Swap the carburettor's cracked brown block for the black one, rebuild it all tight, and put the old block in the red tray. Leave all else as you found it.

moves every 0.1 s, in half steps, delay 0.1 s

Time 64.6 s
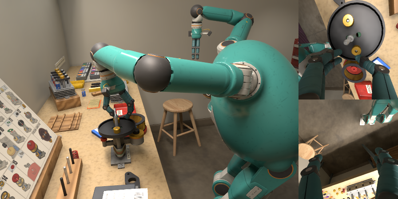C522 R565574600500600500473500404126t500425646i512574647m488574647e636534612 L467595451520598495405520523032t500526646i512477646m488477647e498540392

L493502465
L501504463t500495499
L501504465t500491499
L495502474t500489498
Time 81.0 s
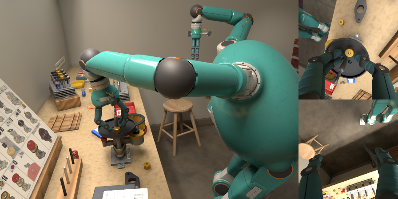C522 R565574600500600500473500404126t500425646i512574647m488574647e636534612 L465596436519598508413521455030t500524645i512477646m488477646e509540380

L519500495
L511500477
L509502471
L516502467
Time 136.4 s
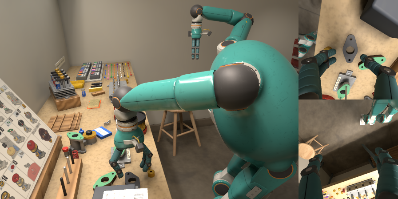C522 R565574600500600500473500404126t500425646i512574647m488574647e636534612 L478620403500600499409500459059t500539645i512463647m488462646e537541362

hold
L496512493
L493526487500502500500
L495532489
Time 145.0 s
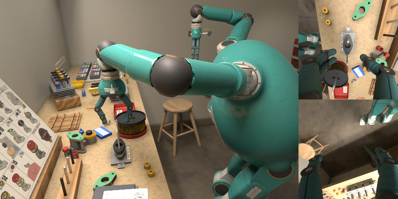C522 R565574600500600500473500404126t500425646i512574647m488574647e636534612 L463593440499600498401499488068t500543647i512458649m488458648e508539381

Lt500529497i500473497m500472498
hold
Lm500492498
hold
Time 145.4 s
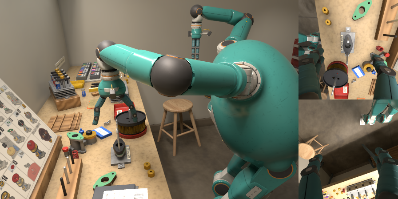C522 R565574600500600500473500404126t500425646i512574647m488574647e636534612 L463593440499600498401499488126t500574646i512428647m488427647e508539381

Lt500500499
L498498490500506500500t500491500i500509500m500508500
L495492472500516500500t500487500i500512500m500512500
L489500447500532500500t500487500i500512500m500511500
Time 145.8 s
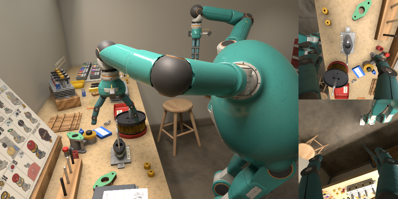C522 R565574600500600500473500404126t500425646i512574647m488574647e636534612 L463593438499600498400499492123t500571646i512431647m488431647e510539379

L482520422500548500500t500491500i500511500m500510500
L480542404500558498500t500493500i500511500m500511500
L478558398500564498500t500495500i500511500m500511500
L480570404500560500500t500495500i500511500m500511500
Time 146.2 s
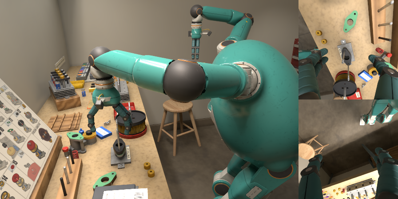C522 R565574600500600500473500404126t500425646i512574647m488574647e636534612 L459599421500600499404501529096t500558646i512446647m488444647e518542372

L483578416500552500500t500494499i500511496m500511498
L487576439500540500500t500493499i500511492m500511494
L491564463500526500500t500492500i500512487m500512489
L496548483498512500500t500491498i500505493m500509489
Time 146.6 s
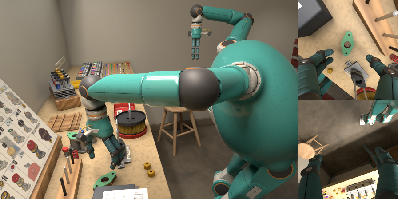C522 R565574600500600500473500404126t500425646i512574647m488574647e636534612 L456615405501600499420501560075t500551645i512460642m488459644e521545369

L499530494499504502500t500491494i500504493m500504493
L500514500500502502500t500491491i500502496m500503494
Lt500492491m500502497
L500502500
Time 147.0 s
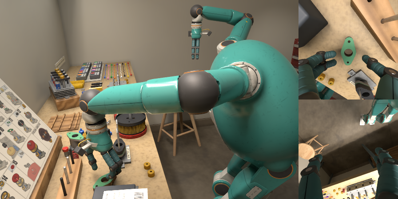C522 R565574600500600500473500404126t500425646i512574647m488574647e636534612 L456621403500600499422501563056t500540639i512466633m488466633e520546369

Lt500497495
Lt500498497
L500506500t500499502i500503499m500502499
L499520502t500499499i500501500m500500499e493498506
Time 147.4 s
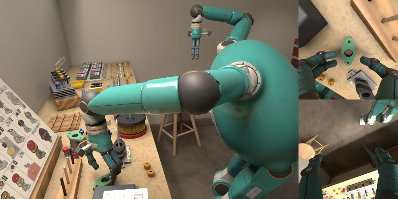C522 R565574600500600500473500404126t500425646i512574647m488574647e636534612 L456621403500600499422501563051t500535632i512467632m488467632e520546369

L497532503i500499500
L496530501t500499497i500499500m500499500
L500526498i500499500
L500518500
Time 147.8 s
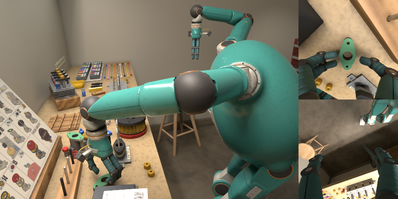C522 R565574600500600500473500404126t500425646i512574647m488574647e636534612 L455627403500600499422501563050t500534631i512467632m488467631e518546370

L500510500
hold
L500500500
hold
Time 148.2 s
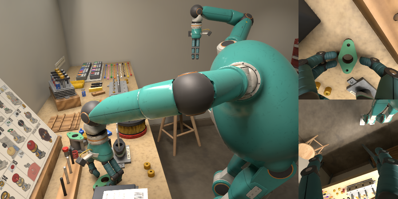C522 R565574600500600500473500404126t500425646i512574647m488574647e636534612 L455629403500600499422501563049t500534631i512467632m488467632e518547370

hold
Lt500492499i500508499m500508499
Lt500488499i500512499m500512499
hold
Lt500494499i500506499m500506499
Lt500498497i500502498m500502498
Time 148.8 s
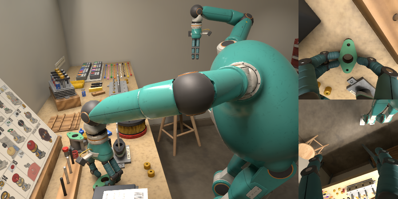C522 R565574600500600500473500404126t500425646i512574647m488574647e636534612 L456629403500600499422501563037t500528632i512474632m488473632e518547370

Lt500496496i500503497m500503497
Lm500503498
Lt500495498
hold
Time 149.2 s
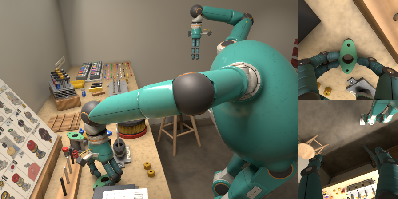C522 R565574600500600500473500404126t500425646i512574647m488574647e636534612 L456629403500600499422501563038t500528630i512473631m488473631e518547370

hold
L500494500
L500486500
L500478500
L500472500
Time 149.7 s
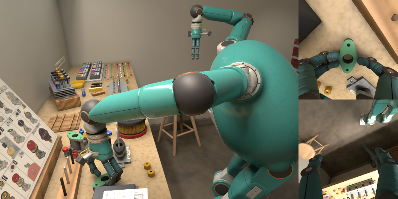C522 R565574600500600500473500404126t500425646i512574647m488574647e636534612 L455627403500600499422501563038t500528630i512473631m488473631e519546370

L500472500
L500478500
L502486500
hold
